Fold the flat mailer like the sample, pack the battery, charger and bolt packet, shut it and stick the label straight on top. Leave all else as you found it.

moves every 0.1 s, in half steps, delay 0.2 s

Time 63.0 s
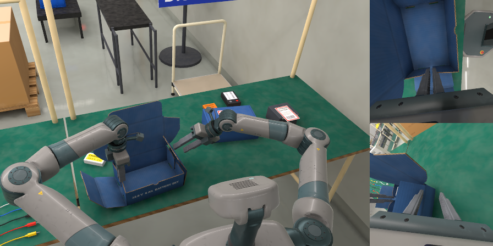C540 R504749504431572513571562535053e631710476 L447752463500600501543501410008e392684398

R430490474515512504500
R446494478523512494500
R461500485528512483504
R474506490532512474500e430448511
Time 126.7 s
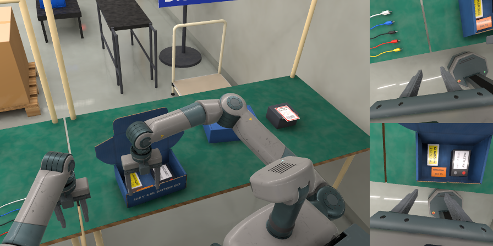C540 R472739437500600500595500531088e548674477 L419735401500600500595500531060e415686319

B479525484
B488514492
hold
hold
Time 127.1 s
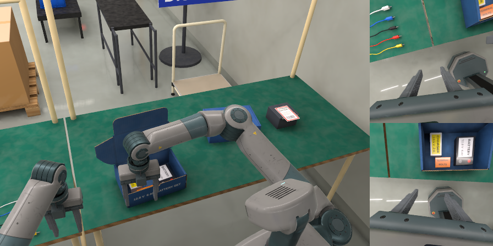C540 R471739426500600500597500525088e550674459 L416735393500600500597500525060e406686311

hold
hold
hold
hold
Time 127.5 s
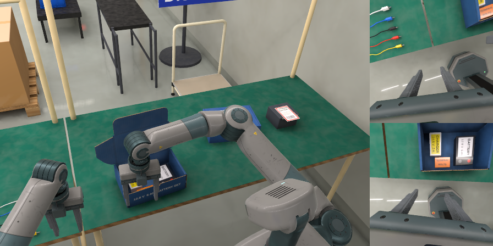C540 R471739427500600500597500525088e550674459 L417735394500600500597500525060e406686311

R503498499
hold
hold
hold
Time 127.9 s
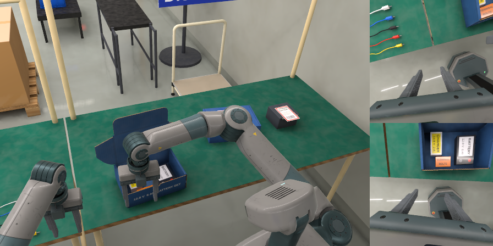C540 R471739426500600500597500525088e549674459 L416735393500600500597500525060e406686311

hold
R538496526496512502497 L502466517500516500500
R572492555494524503493 L499436534500532500497
R604490580490536506500 L499408550500544500500
R616488592490540506497 L501400558499548502500
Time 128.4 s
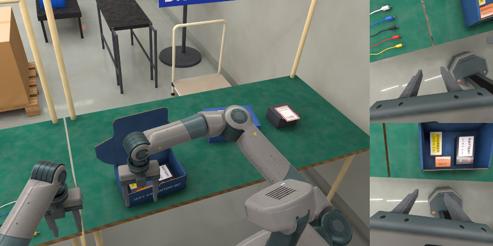C540 R472739427500600500597500523081e554674462 L416734394500600500598500522060e407684313

R617488590488540505500 L498404564501550503500e515442573
R615488589488540505496e640504566 L496414567502552501497e518444577
R615488589488540505500 L494430575502552501500e519450583
R617488590488540505497 L494446587500552500500e520458590
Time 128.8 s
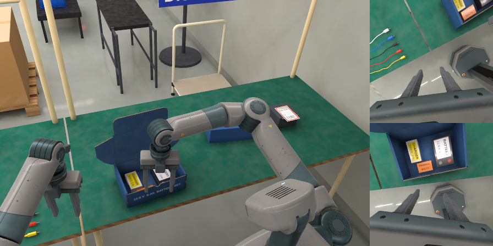C540 R490737442496600494600504502074e575674475 L416719403500600500600500496054e409675324

R618488591488540505500 L494466598500550500500
R617488593489542503496 L496482608502550501497
R616490592489542503500 L500492613502550501500
R616488592489540503497 L504498613502552501500
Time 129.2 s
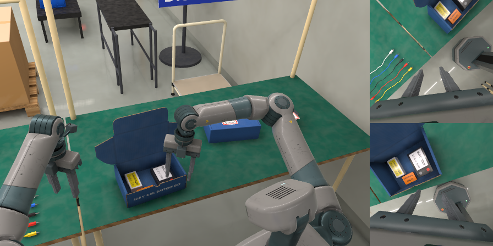C540 R505736454492599490598507483071e593675481 L414711415501600500596499471054e411670334

R616488592490540506500e640524509 L510498614501552503500e533490616
R616488592490540506496e637522502 L515498615501552503497e541490618
R616488592490540506500e632522495 L519498615501550503500e545492618
R611488592488542505496e619526490 L521498616502550501500e550498618
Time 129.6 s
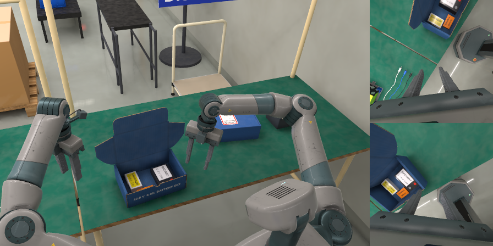C540 R523734469487598486592507461064e616679485 L414710432501600499584499446051e415668351

R589486597488544505500 L521498616502550501500e558502621
R555484601488546505496 L521500616502552501497e565506620
R501478602488546505500 L520498613502552501500
R452476599488546505497 L519500608502548501500
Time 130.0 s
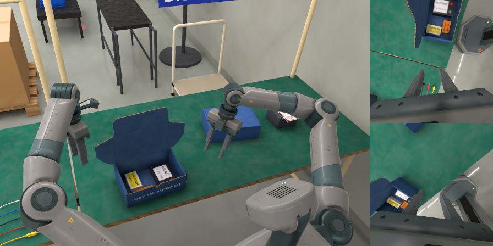C540 R540733483480597484580507441056e637682484 L417710451501600499566499425048e422667370

R412474593488544505500 L513500577502536501500
R391472590490544506496 L507500543
R380472585490544506500e375486509
R382472580493542505500
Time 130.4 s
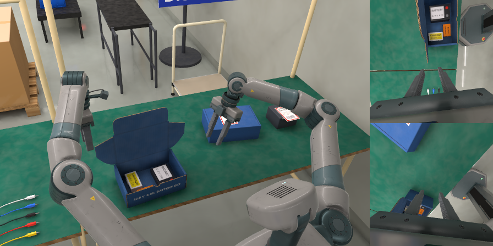C540 R537730500473595482563503422049e634683484 L420710468501600499545499411045e433668388

R412480558495530504500
R448486535
hold
hold
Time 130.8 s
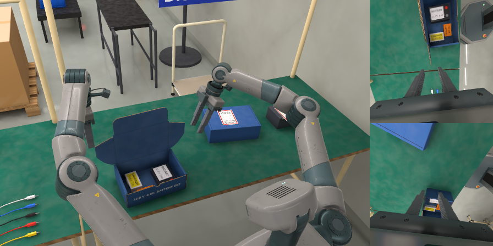C540 R520726513467593483544499410045e616681485 L420710470500600500541500409045e435669390

hold
hold
L501500498
hold
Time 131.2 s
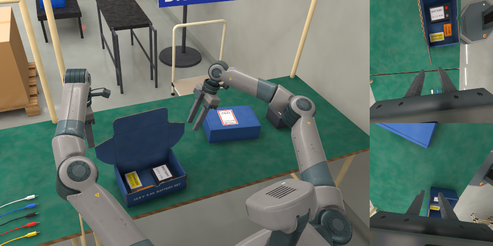C540 R517725515466593484542500409045e613681485 L420710470500600500541500409045e435668390

R499500497
R498500496 L502500497
hold
hold
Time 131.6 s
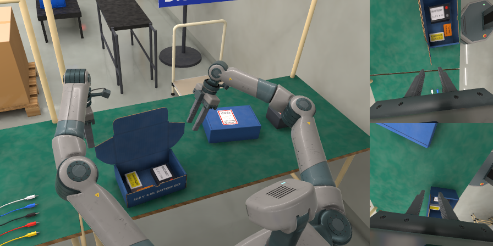C540 R517725515466593485542500409045e613681485 L420710470500600500541500409045e435669390

hold
hold
R484502488 L514520504
R465506480500502500500 L527542509
R451508472 L538562515
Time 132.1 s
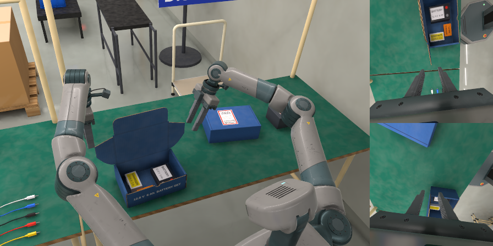C540 R516725514466593485542500409045e613681485 L420711470500600500541500409045e435669390

R447510472 L539566516e492526507
R462506478 L531548511
R477502487
hold
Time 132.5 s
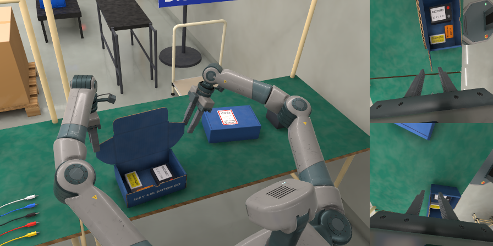C540 R509727511466593485541500409045e607681485 L425720473500600500541500409045e433672390

R499498497500500500487 L504500498500500500487
hold
hold
hold
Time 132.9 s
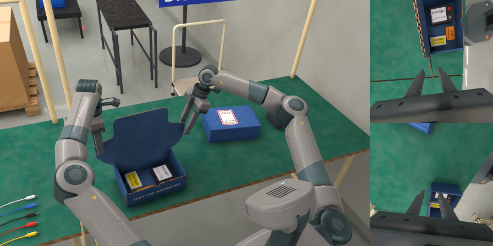C540 R507727510466593485541500409032e606681485 L427722473500600500541500409032e432673390

R502498497500500500468 L501498498502500501468
hold
hold
hold
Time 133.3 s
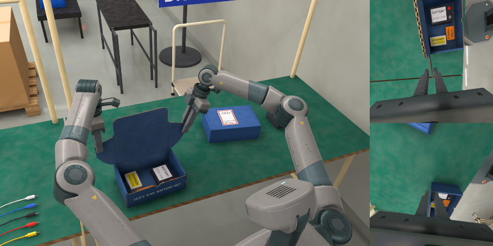C540 R507727510466593485541500409002e606681485 L427722473500600500541500409002e432673390

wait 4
L501496498
hold
hold
R504498489499514502500 L505496491500484500500
R506498481499530502500 L509496484500470500500
R509498473500544500500 L513496477500456500500
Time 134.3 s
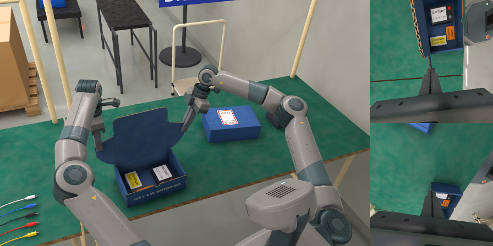C540 R507727510466593485540500408002e607681485 L427722473500600500542500409002e432673390

R508498470500548500500 L517496475500452500500
R506498469500550500500 L518496476500450500500
R505498468500550500500 L519496479501448498500
R504498470500550500500 L521496480500448500500e497490489
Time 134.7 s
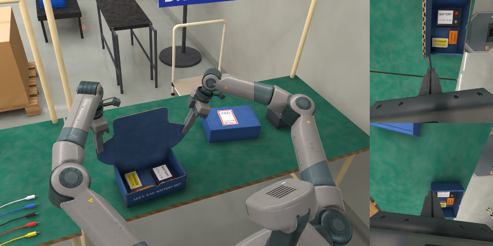C540 R508727506463593493520500402002e612679485 L428722470499600500560501420002e430672387

R502498469500550500500 L523496481501448498500e497488489
R499498469500550500500e502462485 L524494482498448499500
R497496468500550500500e496460484 L525496484498448499500
R495496469500550500500e488458481 L525496484498448499500
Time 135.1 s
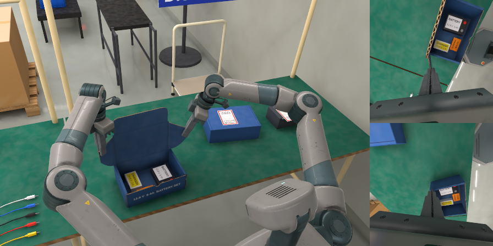C540 R509727501463593505489500401002e618673482 L432722467499600500582501442002e428670383

R492496470500550500500 L527496485500450500500
R490496469500550500500 L526496487500450500500
R489498471500550500500 L528496491500450500500
R488498472500550500500 L529496494500450500500
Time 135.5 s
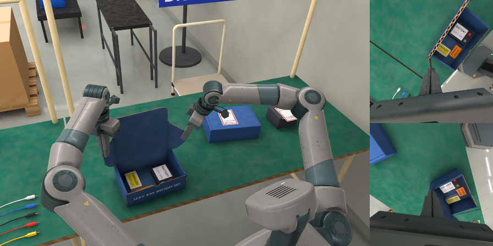C540 R508727498465593513466500406002e617667480 L435722465499600500593501464002e428669381

R487498474500550500500 L529496494500450500500
R484498475500550500500 L530496496500450500500e510488506
R482496476500550500500 L529496498501450498500e512486507
R481496477501550498500 L530496501501450498500
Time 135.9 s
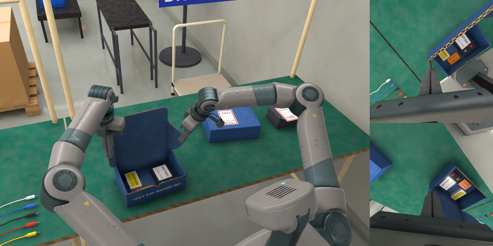C540 R505727493470593523438500421002e611660476 L439722465499600500600501494002e429667381

R480498479500550500500 L530496501500450500500
R480498479500550500500e432468470 L530496504500450500500
R479498481500550500500 L529496505500450500500
R478498483501550498500 L528496507500450500500
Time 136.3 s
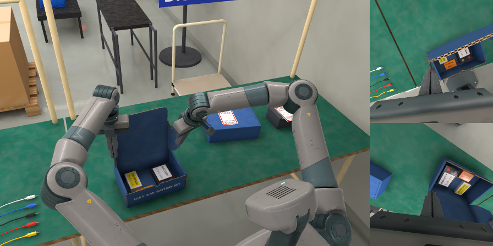C540 R502727490477593529421500438002e604656473 L443722465500600500598500519002e430665381

R479498484503548499500 L527498506503452499500
R489508480515536506500 L525506493515466506500
R501518475529520514500 L525514477530480512500e470484436
R512526470540506518500 L521524464540494518500e453484409
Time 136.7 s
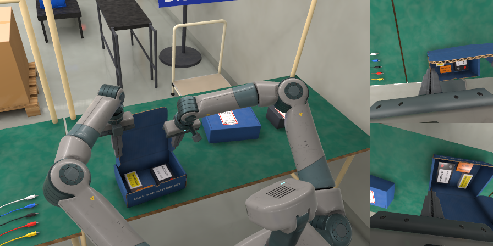C540 R498728487486592536407500464002e592650467 L447722466499600501589500546002e432662381

R518530469545498519500 L520528456544502520500
R519532472544494516500 L517530459542506519500
R516536477544494516500 L514534464541506521500
R515536478542494515500e455494479 L513536466539506520500
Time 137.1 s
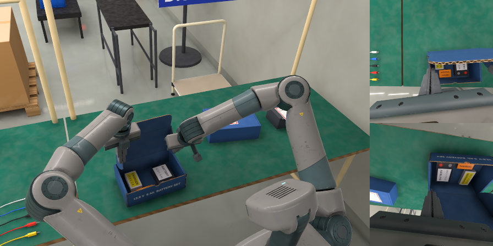C540 R500731483479582553406498466002e592645463 L450726461490597521588499548002e426660370

R514534480539496513500e445502483 L512534470536506518500
R512524484527498509500e455506486 L511524476525504512500
Re472506493
R505504496
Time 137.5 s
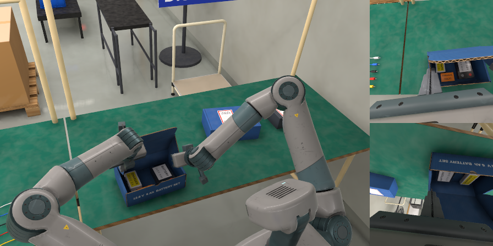C540 R502738480469564571408498461002e585644459 L451732456480588544590498545002e419662356

hold
L505498499
hold
hold
hold
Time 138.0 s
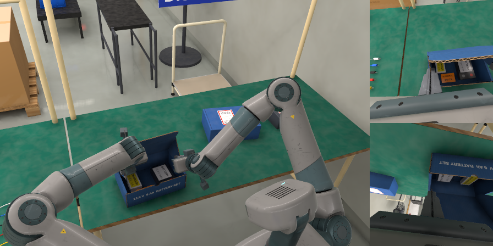C540 R502738480469562572408498461002e584644459 L451733455479586546590498545002e419663355

R505498499
hold
hold
R505498499
hold
hold
L504498498500500500514
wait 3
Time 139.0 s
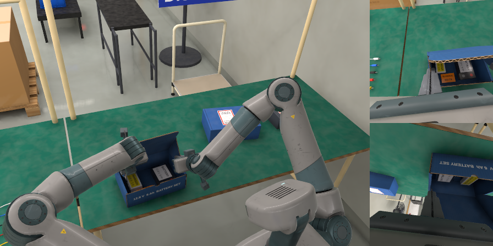C540 R502738480469562572408498461002e584644459 L452733455479586546590498544007e419663355

L505482487497504501500
L512454468495508501500e505478475
L510434459491518504506e505472464
L497434466485528505500
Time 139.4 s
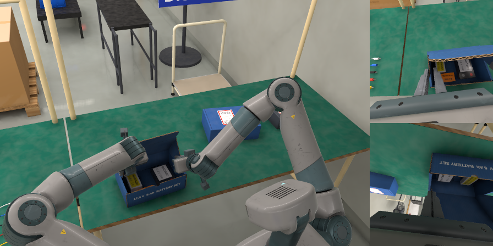C540 R502738480469562572408498461002e584644459 L452732454479587545590499544016e419663355

L483444481482536508509
L473454491478542510500
L470458496478544510504
L470458496478544510500
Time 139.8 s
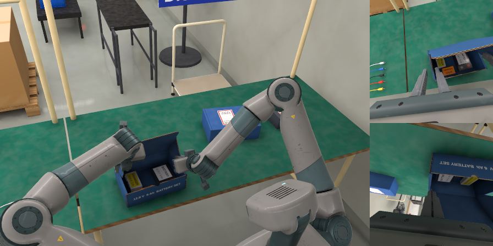C540 R503738480469562572408498461002e584644459 L451723450483589542595504530026e419659349

L468458495478544510505
L468458495478544510500
L469458498478546510504
L470460499478546510500e513490526
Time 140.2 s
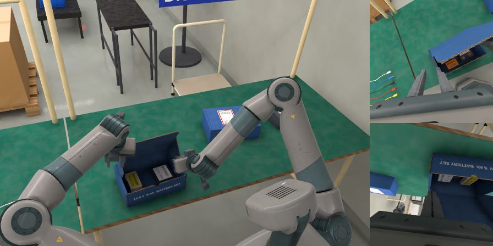C540 R502738480469562572408498461002e584644459 L446716449487593534599511505035e419660349

L475462504479546509503
L481464510482546508500
L487466518483546506503
L493470524484548504500
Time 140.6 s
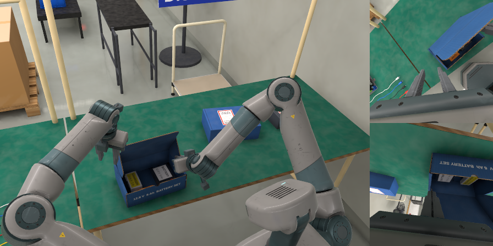C540 R502738480469562572408498461002e584644459 L441710449490596526597515479042e420659352

L497472529485548503503
L501474531485548503500
L501474531486548501503e529498563
L503474532486548501500e532496565
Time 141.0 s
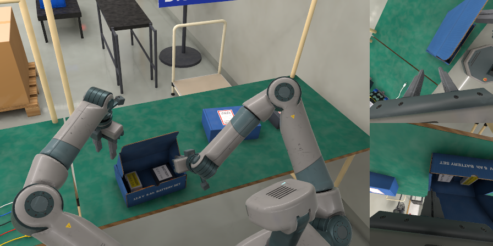C540 R502738480469562572408498461002e584644459 L439706453494598519588514454048e423658359

L503472532486548501503e536496567
L502474533486550501500e538500570
L502474533486550501503
L502474533486548501500
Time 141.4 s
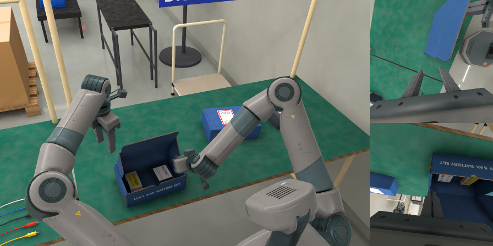C540 R502738480469562572408499461002e584644459 L439702458498599511572509432054e427658368

L515476534486546501503
L538478538487542502500
L572484544490534501500
L602494547e565492567
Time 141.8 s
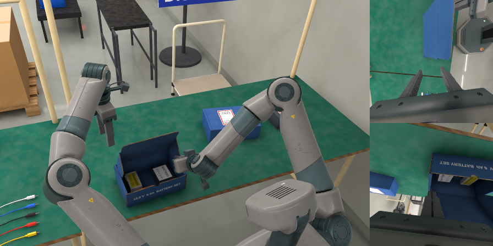C540 R502738480469562572408498461002e584644459 L439698464501600503552503415060e434658379

L614510526
L609530487
L586546455
L559556442
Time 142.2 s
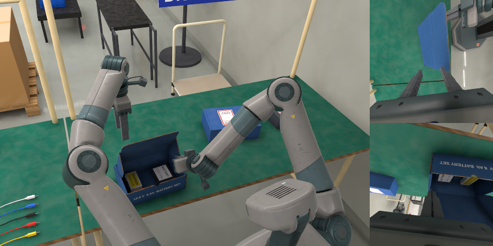C540 R503738480469562572408499461002e584644459 L454698470500600500542500409060e443657389

L536564449e458516464
L525574461
L514580480498500499513
L504580500
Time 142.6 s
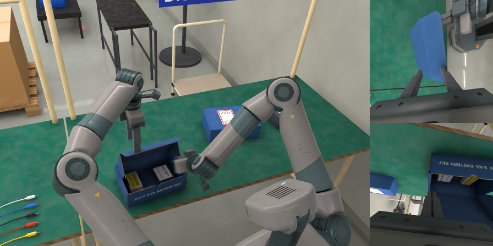C540 R503739480468561572408498461002e584644459 L463708462499600500541501409060e436658383

R502496501499500497514 L496566511
L495542513
hold
hold
